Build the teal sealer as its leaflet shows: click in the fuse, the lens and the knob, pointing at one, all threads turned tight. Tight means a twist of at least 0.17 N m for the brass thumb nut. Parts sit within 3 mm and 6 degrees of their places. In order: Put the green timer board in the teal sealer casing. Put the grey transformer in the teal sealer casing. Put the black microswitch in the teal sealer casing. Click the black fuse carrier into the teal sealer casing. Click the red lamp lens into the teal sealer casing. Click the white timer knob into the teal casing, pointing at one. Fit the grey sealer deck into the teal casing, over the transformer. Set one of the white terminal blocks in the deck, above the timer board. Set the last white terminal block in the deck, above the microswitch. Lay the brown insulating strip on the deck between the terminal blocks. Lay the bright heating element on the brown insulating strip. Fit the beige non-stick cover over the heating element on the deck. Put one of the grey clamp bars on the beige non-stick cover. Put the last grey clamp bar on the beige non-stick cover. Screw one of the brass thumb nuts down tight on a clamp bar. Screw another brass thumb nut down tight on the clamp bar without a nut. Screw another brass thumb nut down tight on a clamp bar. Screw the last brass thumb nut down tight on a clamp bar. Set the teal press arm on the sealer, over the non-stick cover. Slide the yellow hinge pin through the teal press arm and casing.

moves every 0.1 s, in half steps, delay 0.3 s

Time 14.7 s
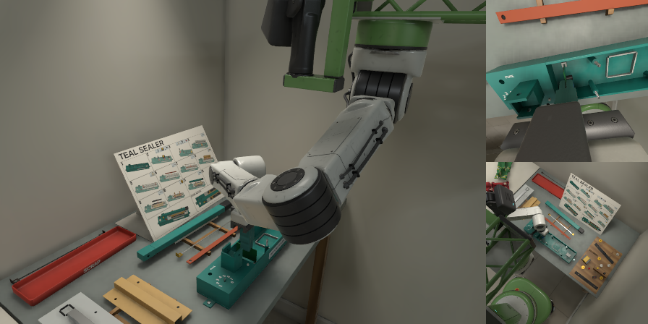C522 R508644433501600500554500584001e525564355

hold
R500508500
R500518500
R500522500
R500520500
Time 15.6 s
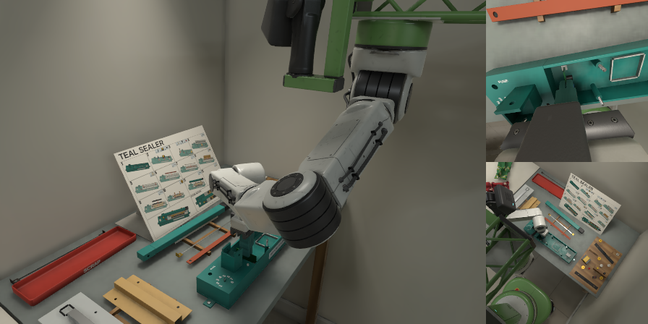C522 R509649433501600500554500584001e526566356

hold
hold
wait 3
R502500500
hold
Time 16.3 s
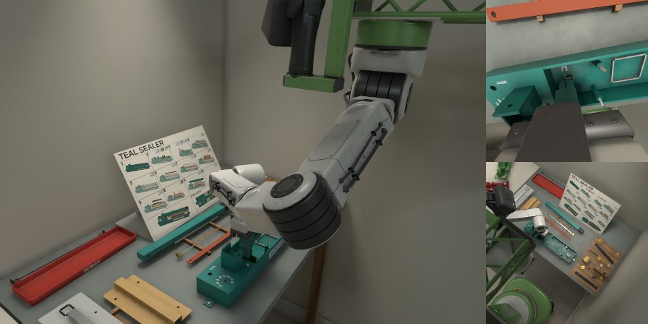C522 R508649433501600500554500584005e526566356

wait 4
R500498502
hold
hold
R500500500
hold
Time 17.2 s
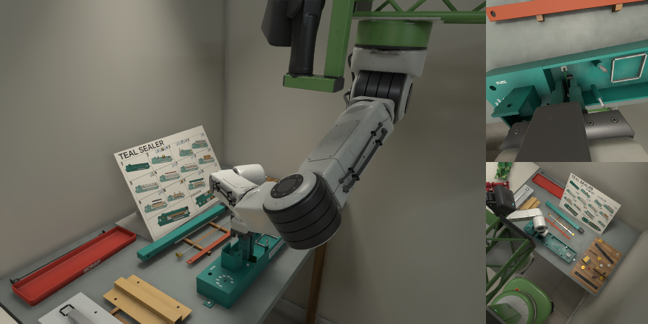C522 R509649433501600500554500584014e526566356

R500498500
R500488500
R500472500
R500446500
R502424506500500500540
R514428531500502500540
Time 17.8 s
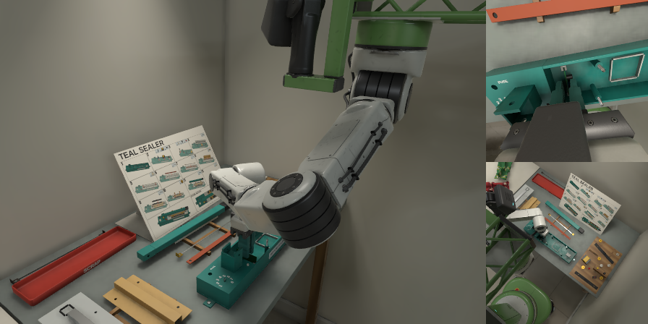C522 R509648434501600500554500584014e526566356

R528446562500504500540
R541472587500506500540e432518570
R546490597500506500540
R546498601500506500540
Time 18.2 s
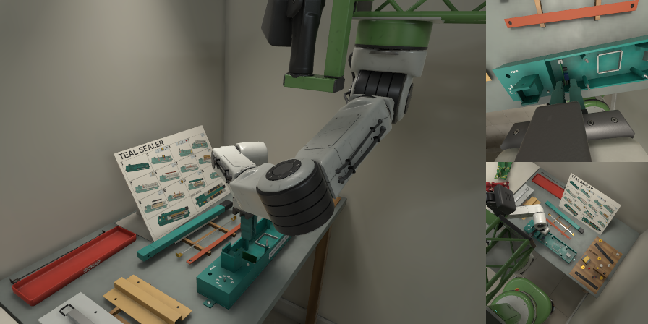C522 R510634438500600500554500584014e523560356

R546500599500506500535
R546500599500506500500
R546500601500506500500
R546500601500506500500
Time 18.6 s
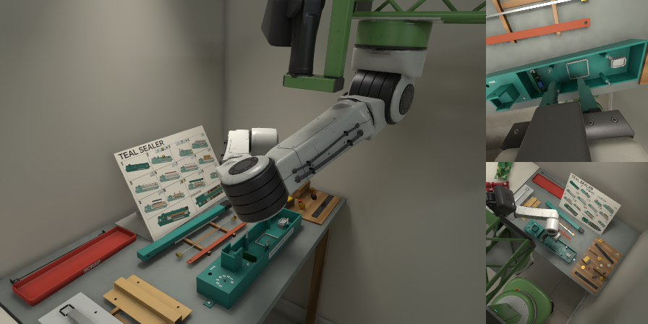C522 R520631458500600500558500581045e509567374

R546500599502506500500e477528625
R548500599502506500500e485522625
R546500599502506500500e495520624
R546500601502506500500e503516622
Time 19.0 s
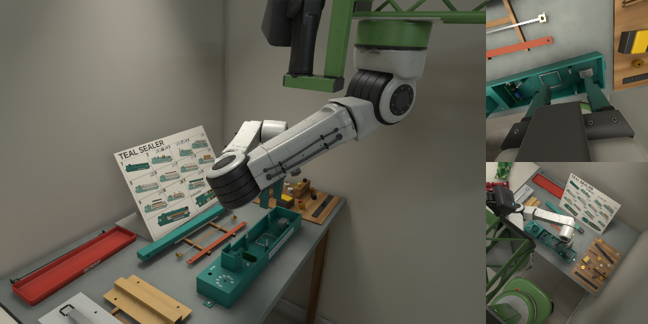C522 R529631480501600499561500579066e499576400

R546498599502506500500e509510621
R546500597500506500500
R541506589502506500500
R528524562502504500500
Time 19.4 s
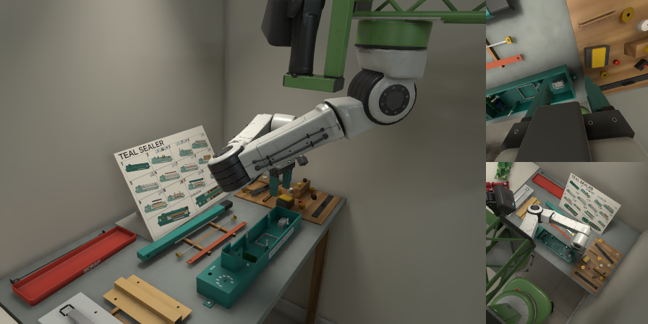C522 R539631501500600500565500576066e497580426

R514540533
R503540512
R500526504
R500512500
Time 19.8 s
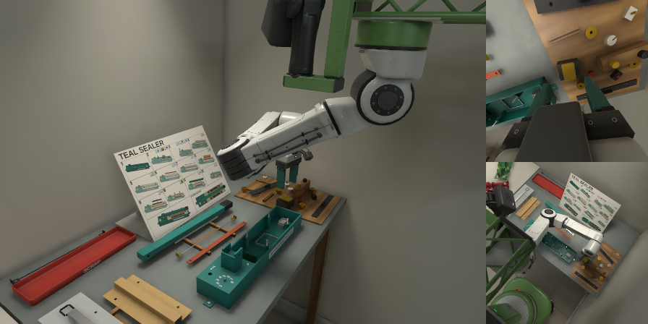C522 R547635517500600499567500574066e501582447

hold
hold
hold
hold
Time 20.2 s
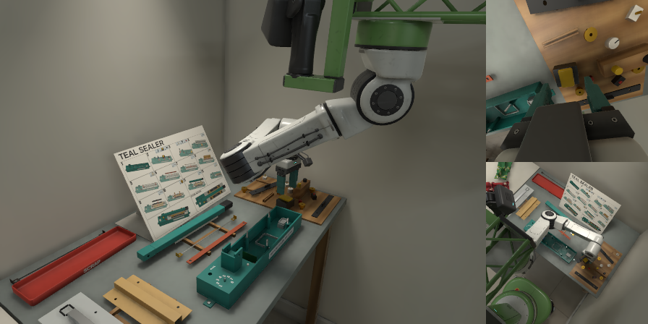C522 R547640518500600500567500574066e503585447

R500510500
R500522500e502502498
R500532500
R500538500
R502540498
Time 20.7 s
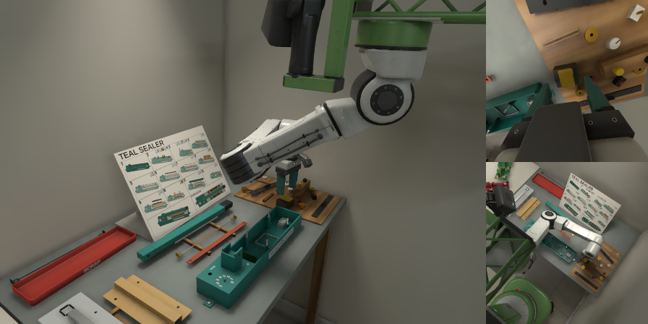C522 R547641518500600500567500574066e503585447

R500536498
R500526500
R500520500500500502460
R500510500500500502460
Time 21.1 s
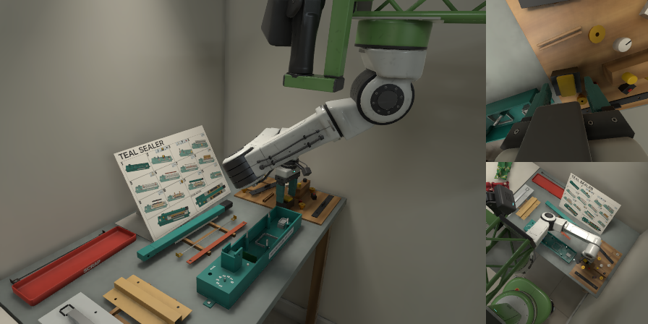C522 R547649518500600500567500574066e505588446

R500502500500500500460
hold
R500500500500500500460
R500500500500500500490
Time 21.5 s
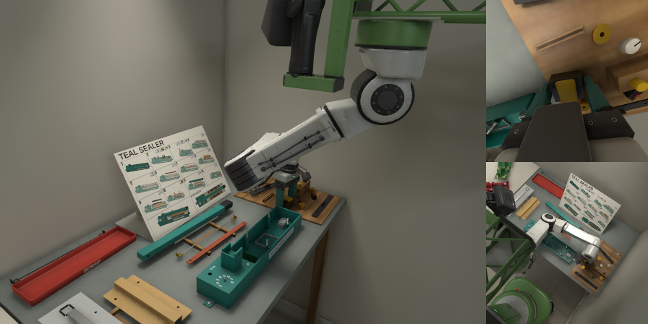C522 R547653518500600500567500574061e506589446

R500500500500500500490
R500500500500500500490
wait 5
R500488500
R500472500
R502444500e484476507
R502418498e479468511
